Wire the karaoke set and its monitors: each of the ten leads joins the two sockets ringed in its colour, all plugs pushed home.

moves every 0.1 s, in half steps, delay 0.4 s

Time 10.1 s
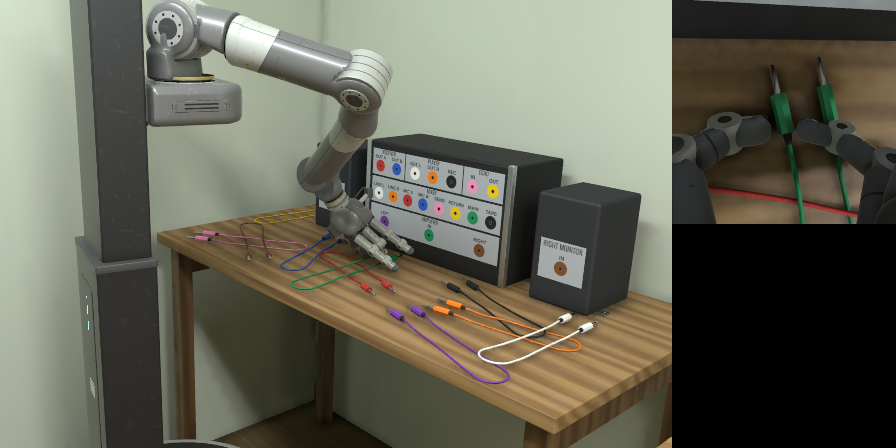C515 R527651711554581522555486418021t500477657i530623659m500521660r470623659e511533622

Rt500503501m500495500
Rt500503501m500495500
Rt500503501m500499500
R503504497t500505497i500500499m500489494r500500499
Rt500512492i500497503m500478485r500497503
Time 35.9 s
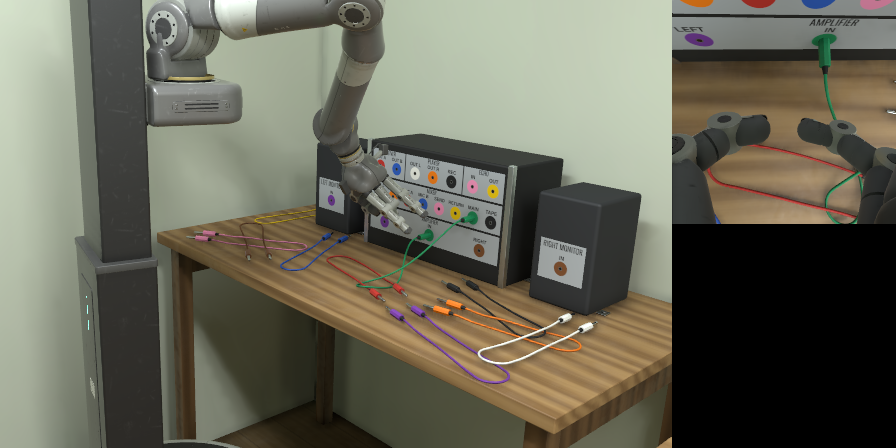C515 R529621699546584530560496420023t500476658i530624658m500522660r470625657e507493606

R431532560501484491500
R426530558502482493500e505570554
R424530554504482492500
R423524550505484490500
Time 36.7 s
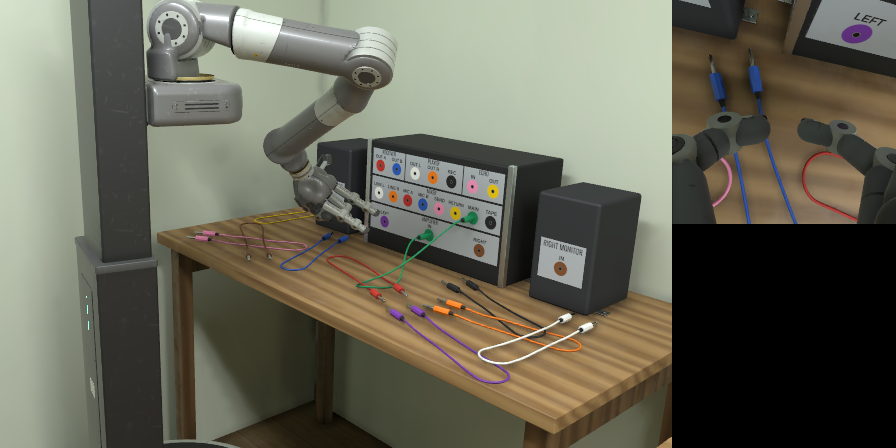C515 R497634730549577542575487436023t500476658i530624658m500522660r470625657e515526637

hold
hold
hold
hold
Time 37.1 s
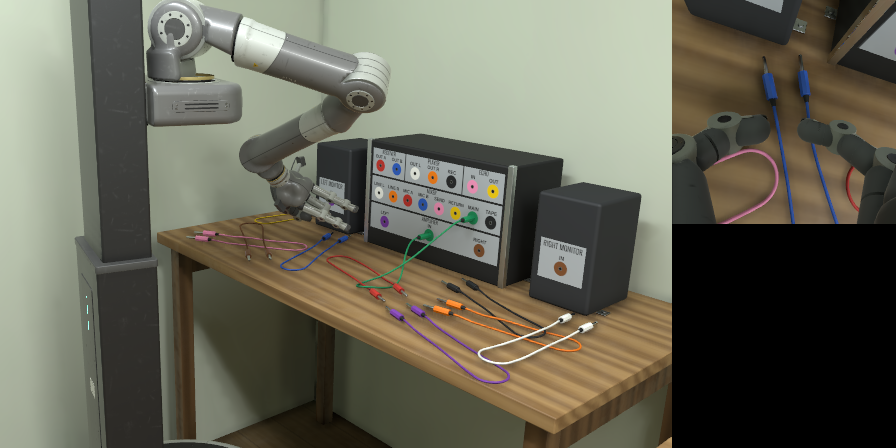C515 R486635737551571548579484440023t500476658i530623658m500522660r470625657e513535644

hold
R509512514497502503500
R521528528492502507500
R527540539488504509500e500496539
R531544542487504511500e496500542
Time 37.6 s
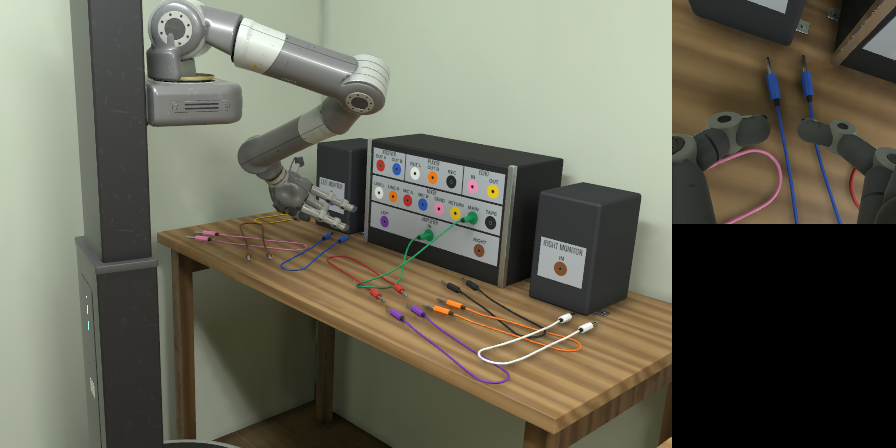C515 R486635737551571548579484440023t500476658i530623658m500522660r470625657e513536644

R525544533489504511500
R518540525492502507500
R509534514
R502526506499500503500
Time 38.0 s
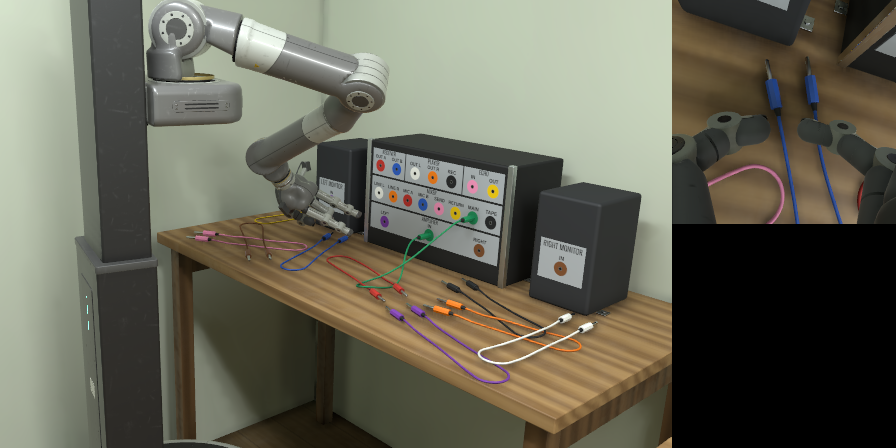C515 R490641742549576543578485439023t500476658i530623658m500522660r470625657e513536650

R500514500
R501508497
hold
hold
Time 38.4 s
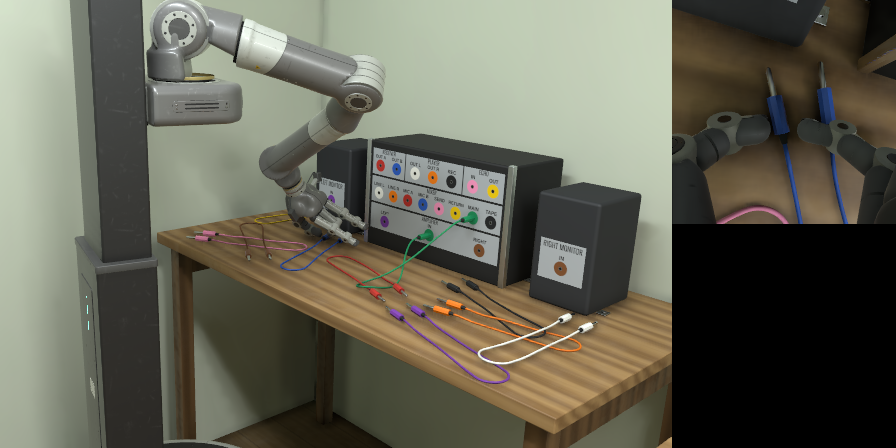C515 R494650748545581538578485439023t500476658i530623658m500522660r470625657e511537657

Rt500502502m500496500
Rt500503501m500495500
Rm500495500
Rt500503501m500495500
Rm500495500
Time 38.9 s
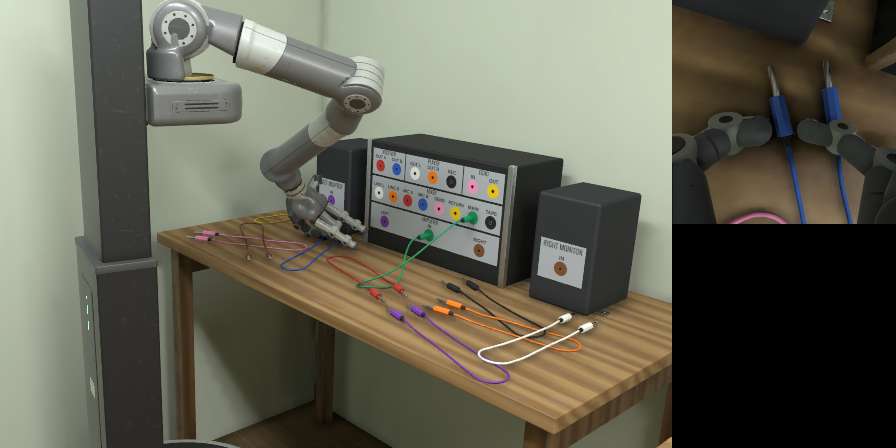C515 R494651749544581538578486439021t500477657i530623658m500522660r470625657e511538657

Rt500502501m500501500
Rt500501499i500501499m500495497r500499501
Rt500508495i500498502m500483489r500494505
Rt500515491i500494505m500473482r500493506
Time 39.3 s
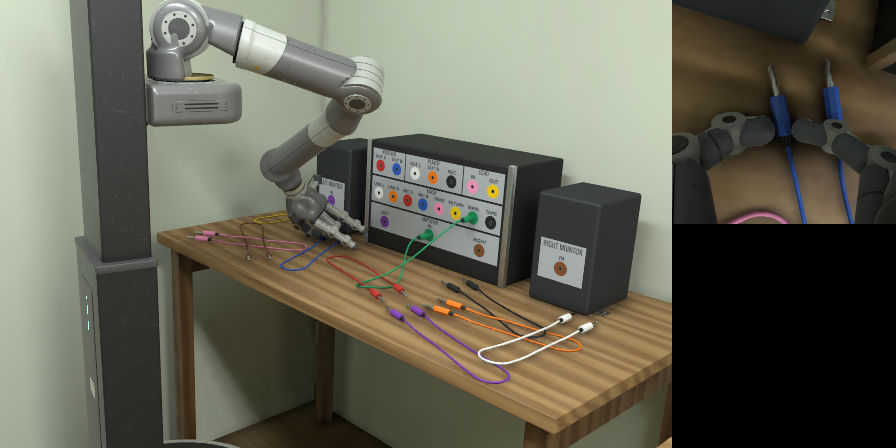C515 R494651749544581538578486439012t500481657i530623658m500516660r470625657e511538657

Rt500517490i500491507m500472481r500492506
Rt500518490i500491507m500471481r500492506
Rt500519489i500494504r500492506
Ri500498502m500471480r500492505
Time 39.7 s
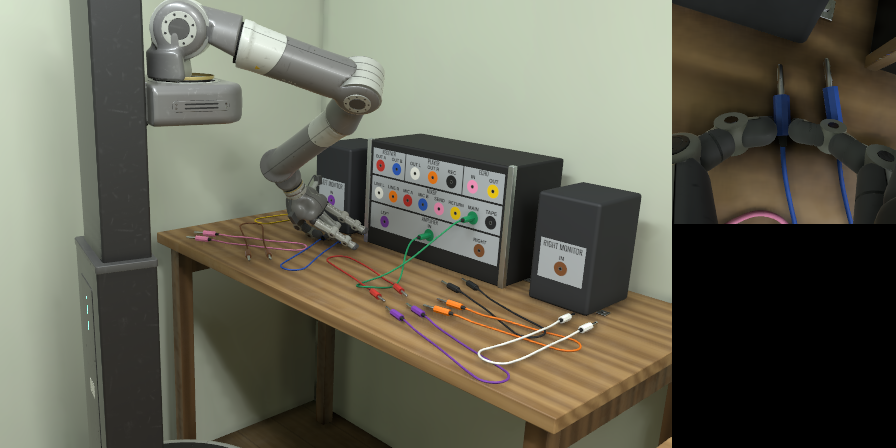C515 R494651748544581538578486439008t500482656i530623659m500513658r470623658e511538657

Rr500492505
Rt500520488i500501499r500492505
R501502497i500499501r500492505
R498484494i500496502r500492505
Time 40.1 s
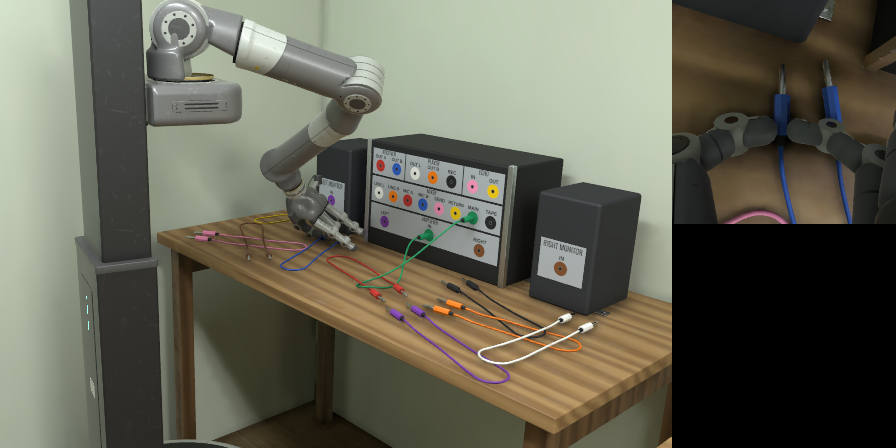C515 R494651748544581538578486439008t500482657i530609670m500512659r470615665e511538657

R495458487t500519487r500492505
R494432472501502502500t500518488m500472481r500492505e515458465
R498416456499504503500t500515490i500495503m500477485r500492504e517446449
R509422439500506504500t500516489i500495503m500475483r500491504
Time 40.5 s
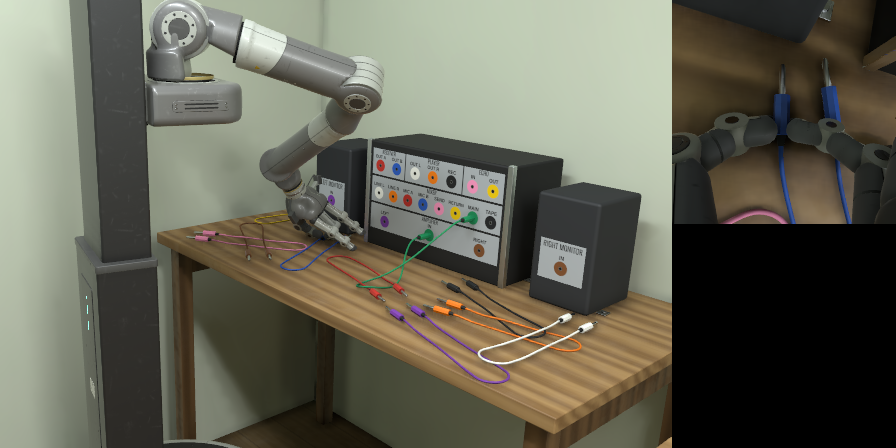C515 R494651748545581537578485439007t500482658i530608670m500513660r470610668e512537657

R522436428500506506500t500518487i500496502m500472480r500493503
R536450420502506506500t500519486i500499500m500471478e506432402
R548460418504504505500t500521486i500499500m500469478e495436395
R558464421505500502500i500498501e485434392
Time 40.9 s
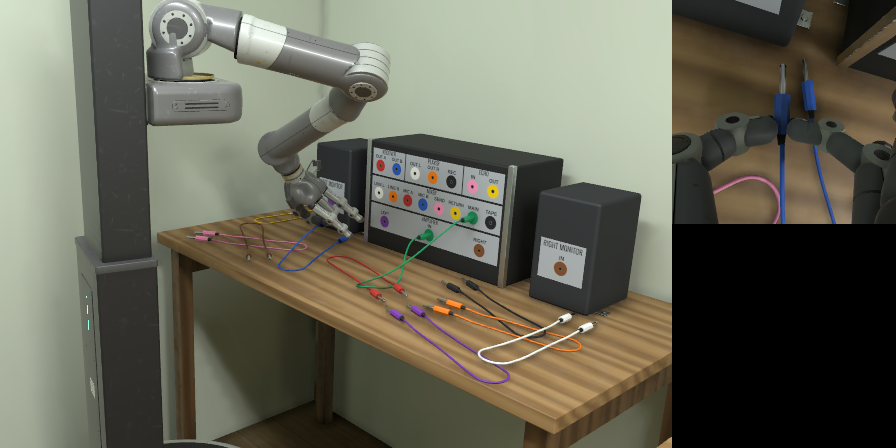C515 R494635740544582536577486437007t500482658i530602673m500513660r470599674e515525647

R566464426507500502500t500520487i500497501m500470480e476432391
R568462432509502501500t500517489i500495502m500475484r500496502e469434394
R569460434509504501500t500514491i500494503m500480488r500493503
R569460434507508502500t500511493i500494502m500484491r500496502
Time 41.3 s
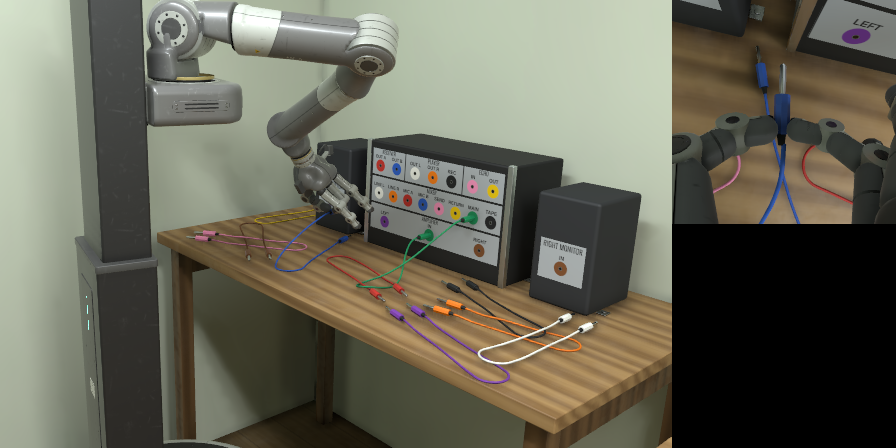C515 R503625723542583537575491435007t500482658i530599675m500513660r470594676e514510624

R569460438505514502500i500497501r500501500
R577464448502518506500i500500499r500503499e470440466
R585474459500516506500e480446493
R580490481501512504500t500513492i500503499m500481489r500503499
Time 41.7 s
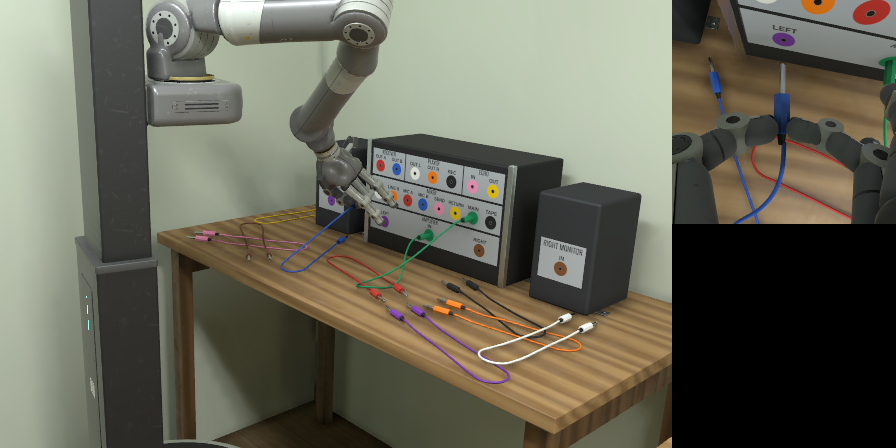C515 R516617709542581541574495433007t500482658i530594677m500512661r470591678e509499607

R567506496t500515490m500478486
R544526503i500501500m500479487r500501499
R521538505t500512492i500499501m500483490r500499500
R507526502t500514491i500499500m500480488
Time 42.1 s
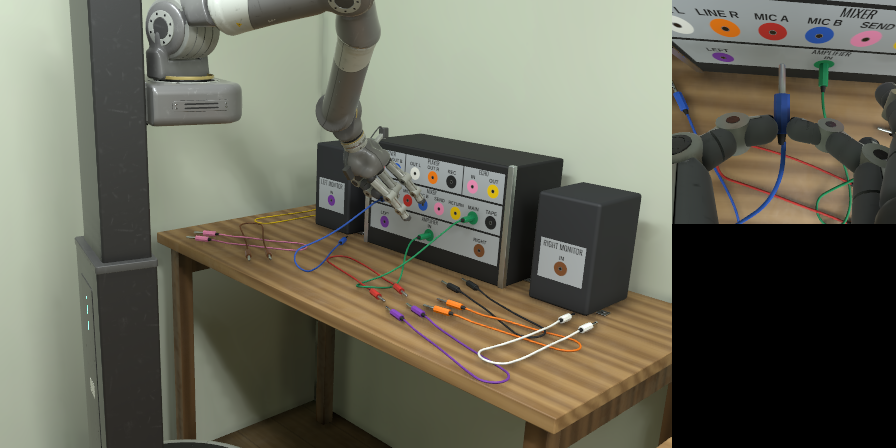C515 R535609697544582538565500424007t500482658i530592677m500512661r470592678e502484600

R500508500
Rt500512492m500483490
Rt500511493i500501500m500484491r500501500
hold
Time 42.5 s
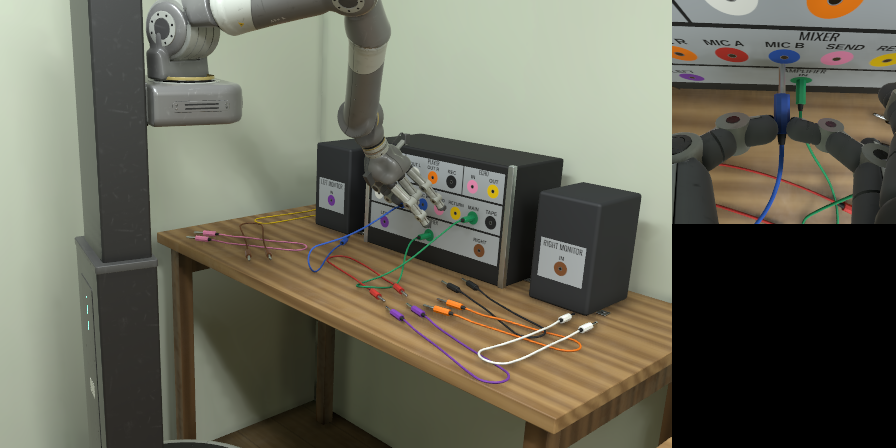C515 R544615697544582537564500423007t500482658i530593677m500512661r470593677e504489602

R503500501i500501500
R506500504498502501500
R510500509
R511500513
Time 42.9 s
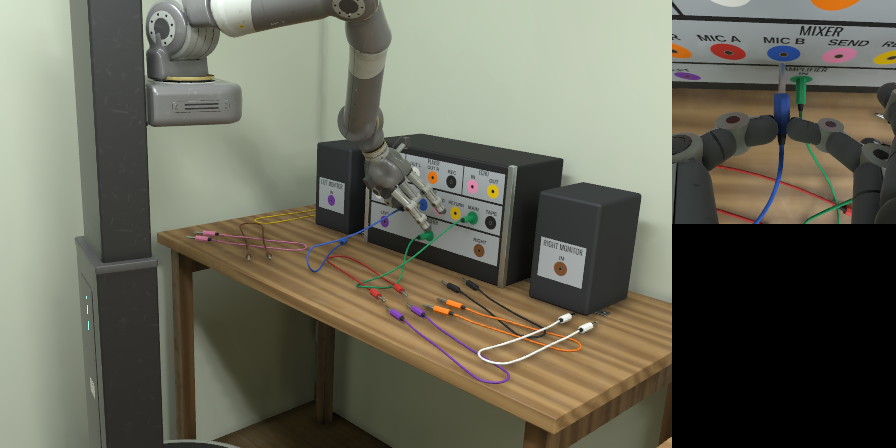C515 R544615697544582537564500423007t500482658i530593677m500512661r470593677e504489602

R510500509
R506500504
hold
hold
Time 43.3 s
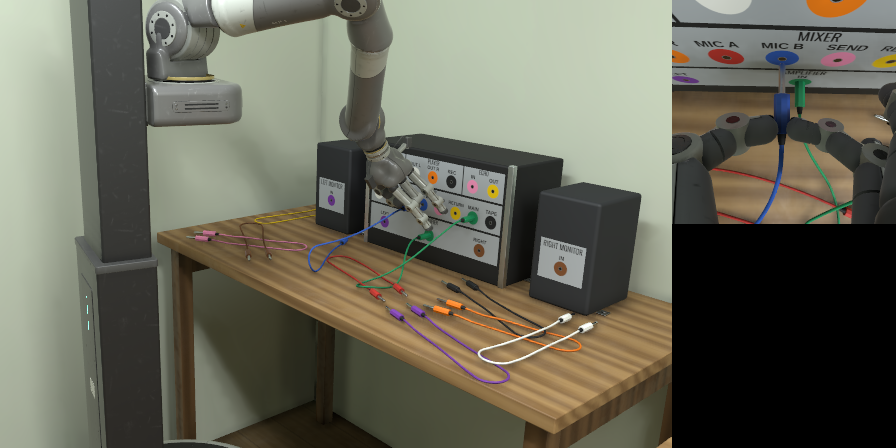C515 R545615699544582536563500423007t500482658i530594677m500512661r470594677e506488605

hold
R504498505
R510498509
R512498510e504500511
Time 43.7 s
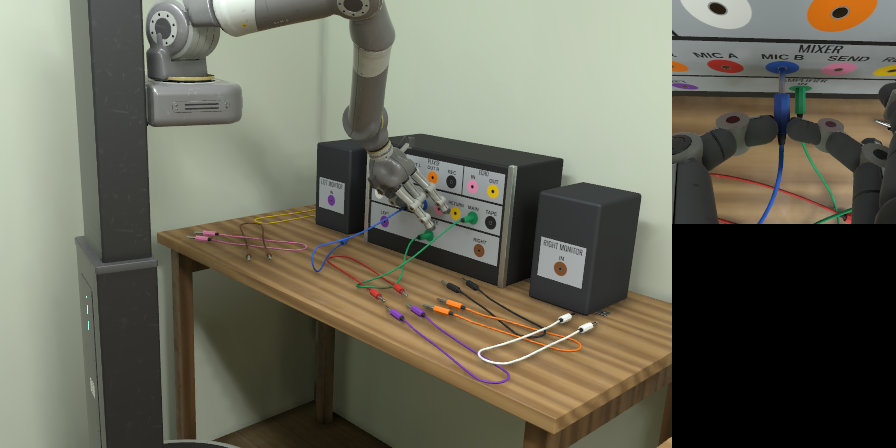C515 R546616700544582536563500423007t500482658i530594677m500512661r470594677e506488606

R511498511e504500511
Rt500513491m500481489r500501499e503500507
R505500502500500500500t500515490m500478487
R503500501t500517489m500475484
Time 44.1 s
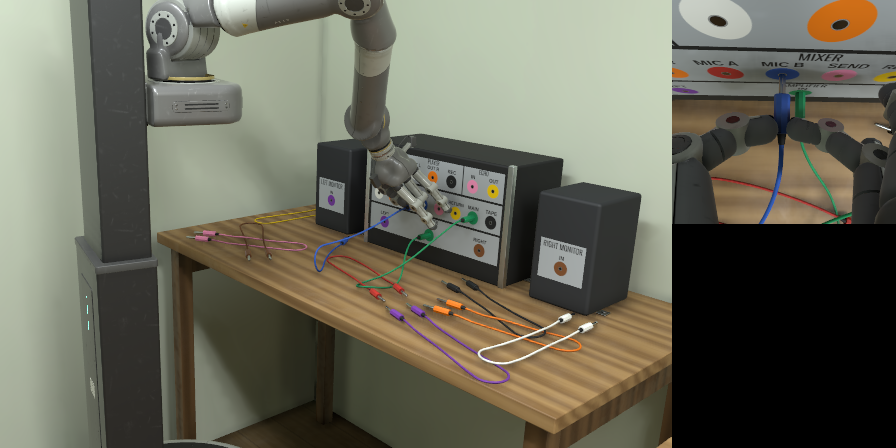C515 R548615701544582536563500423007t500482658i530594677m500512661r470594677e507488607

Rt500519487m500473481
Rm500473482r500499500
Rt500515490i500496501m500478486r500495502
Rt500512492m500483490r500495502
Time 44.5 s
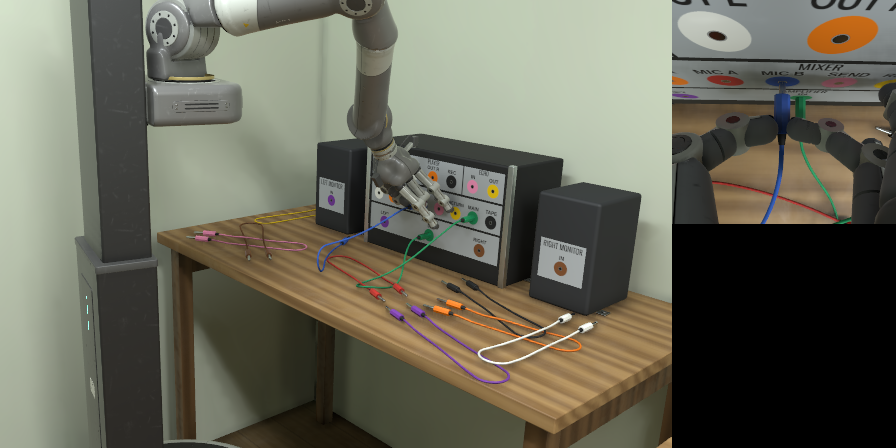C515 R549615702544582536563500423007t500482658i530594677m500513661r470594676e507488609

Rt500511493i500498501m500484491r500498501
Ri500502499r500501500
hold
Ri500502499r500502499
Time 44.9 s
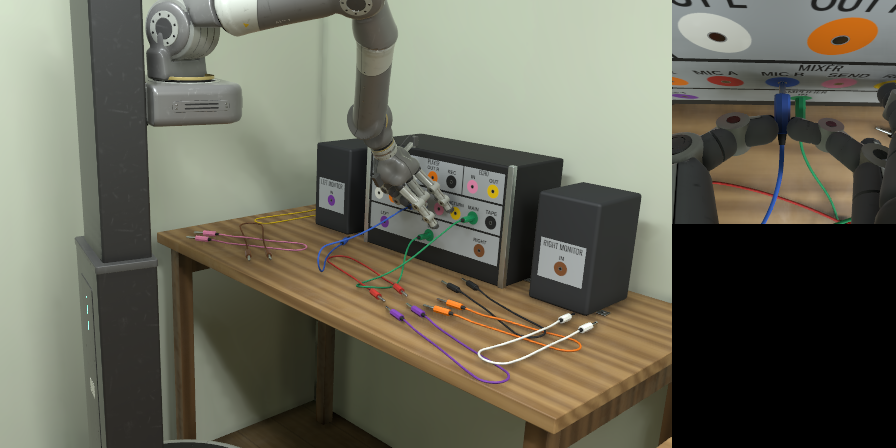C515 R549615702544582536563500423007t500483658i530591678m500513661r470591677e507488609

Rt500507495m500489494
Rt500502499i500499500m500497499r500499500
Rt500499500i500499501m500501500
Rt500497500m500503500
Rt500496500m500504500
Rt500497500
Rt500501500i500513493r500512494
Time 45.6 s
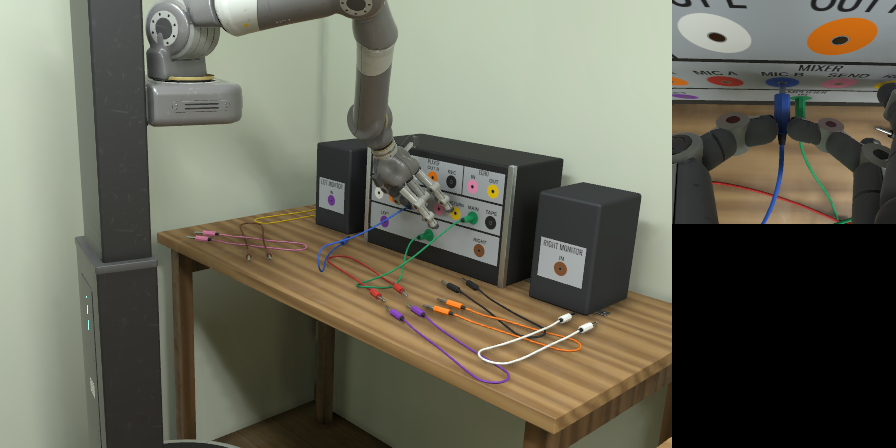C515 R549615702544582536563500423007t500482658i530592677m500513661r470592677e507488609

Ri500519490m500501499r500517491
R497498497i500520489m500500499r500522488
R484492487500498500500i500518488r500516490
R475492479500496500500i500514490r500512492
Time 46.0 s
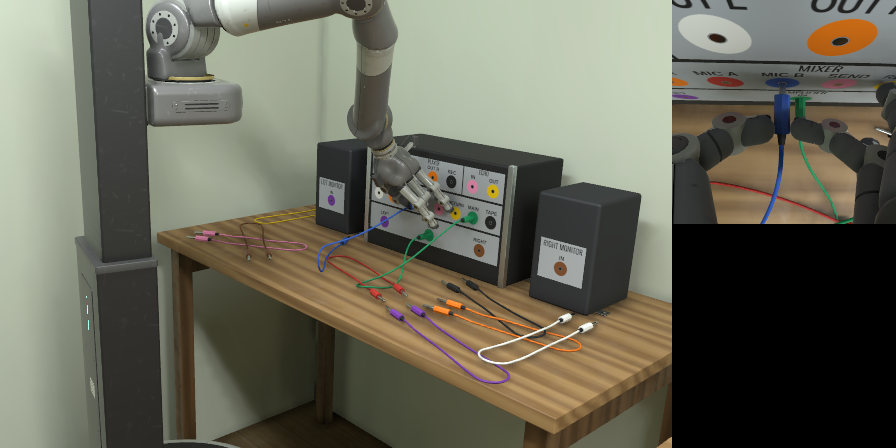C515 R549615702544582536563500423014t500479658i530592678m500516662r470592677e507488609

R473506478500496500500t500501500i500510492r500510492
R478518482500496500500r500508494e495522474
Ri500502498e497516480
R497504499
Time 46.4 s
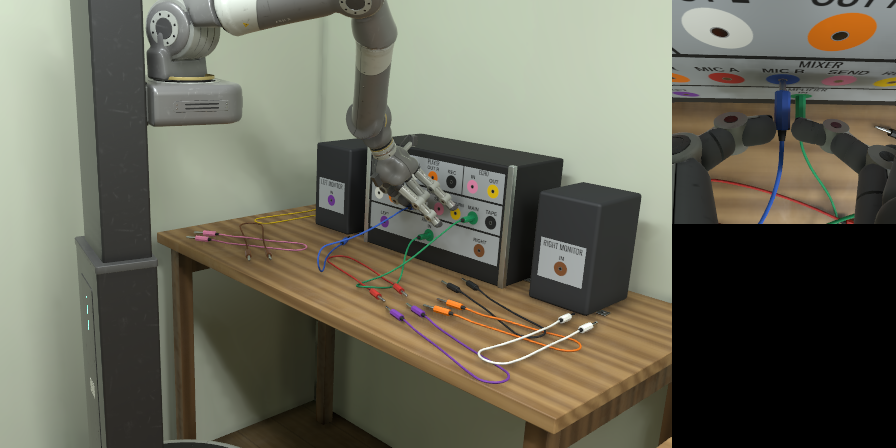C515 R548615701544582536564500423012t500481658i530614665m500517661r470614665e506487608

hold
Ri500503497
Rt500505500i500502498m500494500
hold
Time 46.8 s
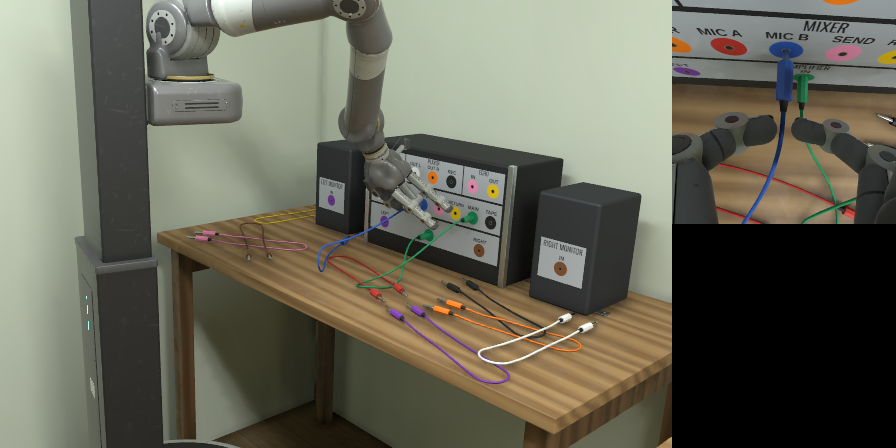C515 R543616697543582537566500425012t500482658i530624658m500517661r470625657e505489602

Rt500505500m500494500
Rt500504499i500503497m500494499
R503500501t500504500
R507500506t500504500m500494500
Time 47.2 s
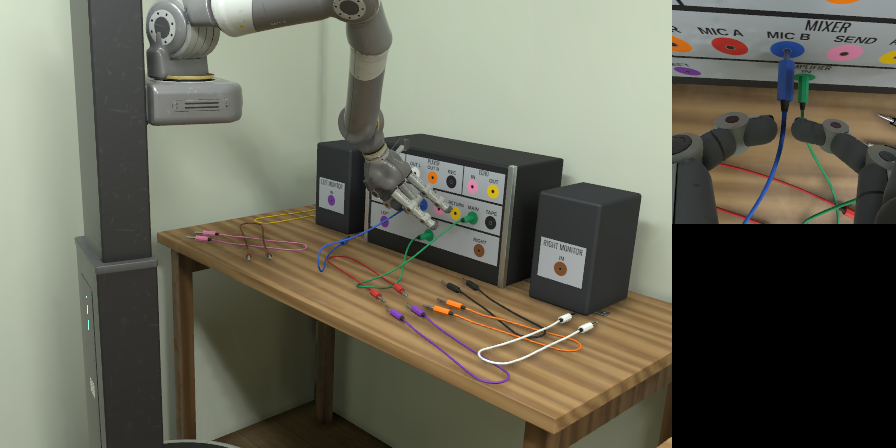C515 R543616697543582537566500425007t500484658i530622660m500514661r470625657e505489602

R512500510t500504500m500494499
R518498515t500501499m500496498
R522498519t500510494i500501499m500483489r500497502
R526500522t500517488i500498502m500473479r500494505
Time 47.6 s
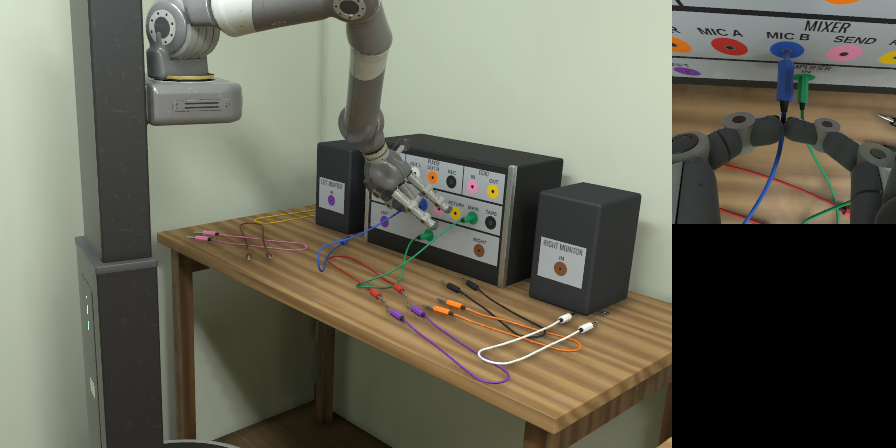C515 R543617697543582537566500425000t500487658i530621660m500509661r470625657e505489603

R522500519t500521485i500494505m500468473r500493506
Rt500520486i500492506m500468475r500492506
R518498515i500492506r500492506
Ri500494504r500492506
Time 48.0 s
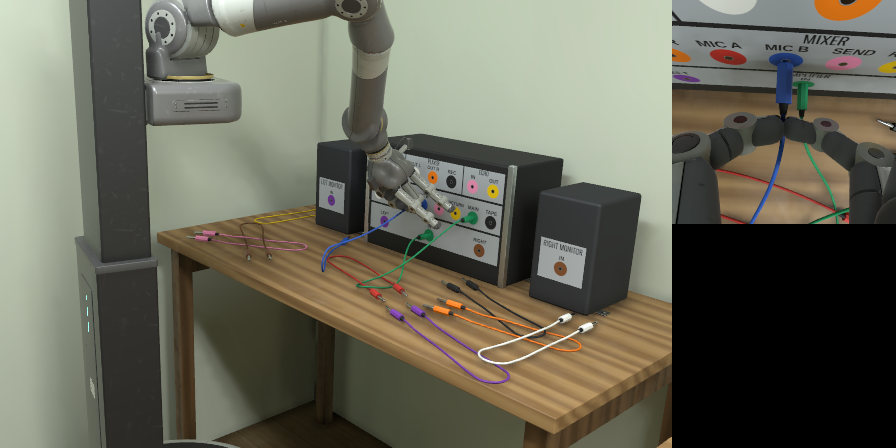C515 R546616699543582537566500425000t500488658i530621661m500509661r470624658e506489605

Ri500495504r500492505
R515498511t500518487i500497502m500469476
R507498506t500510493i500504497m500481486r500502498
R500500500t500496498i500510493m500501496r500514490
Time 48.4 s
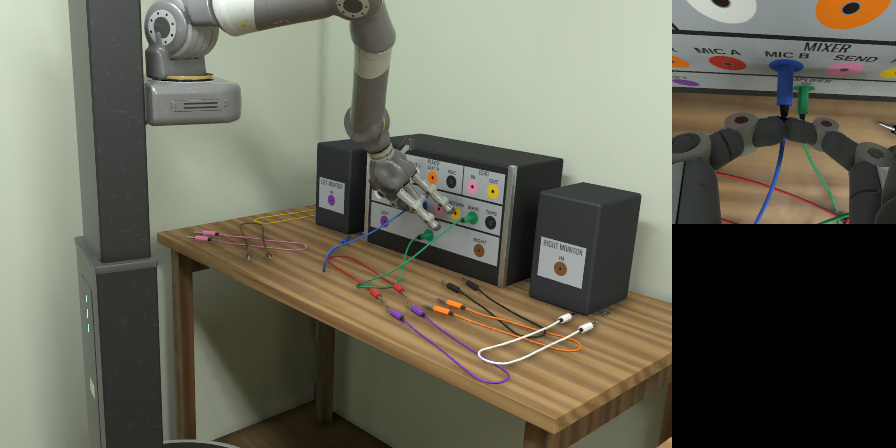C515 R546617700543582537566500425000t500489657i530612668m500509660r470613666e507489607

R497502499t500488501i500511492m500512500r500516489
R494498496t500487501i500510492m500514500r500513490
R482486485t500489502i500507493m500513502
R468472471t500495501m500505501r500502498
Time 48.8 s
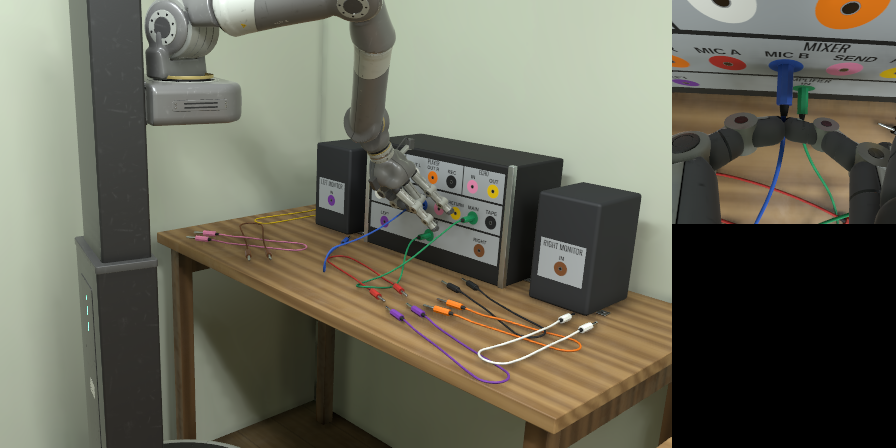C515 R546617700543582537566500425000t500489657i530609669m500509660r470607670e506489606

R448458460500498500500t500499500i500505496e466460460
R436452460498496501500i500503497m500499500e460456455
R435462480497496499500e473466474
R437480509497494497500i500505496e495486498
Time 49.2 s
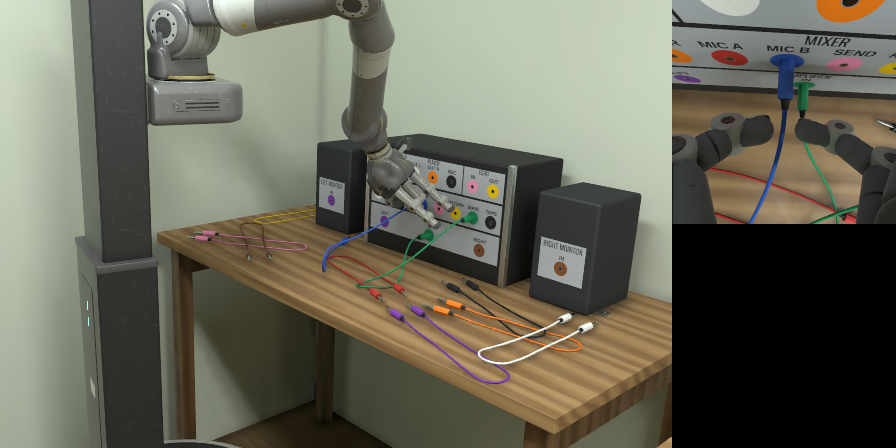C515 R543615698543582537566500425023t500476658i530620661m500522660r470624657e504486602

R436500545497492497500i500503497e521516526
R434514568494490496500e541542553
R432524575494490496500i500505496
R432530575497490497500i500503497
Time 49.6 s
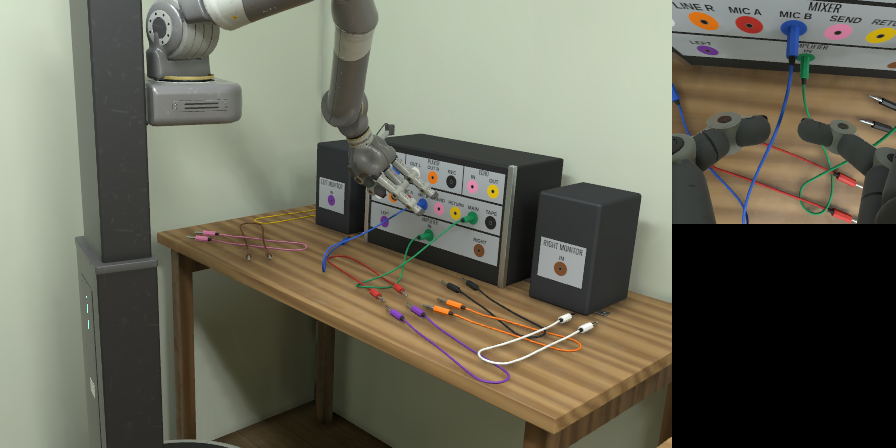C515 R531606691543582537567498426023t500476657i530619662m500522660r470625657e498479596

R434536574498492494500e545578581
R438542574498496494500i500505496e542586584
R445550574497498497500e533588594
R456560570497498497500e524586593
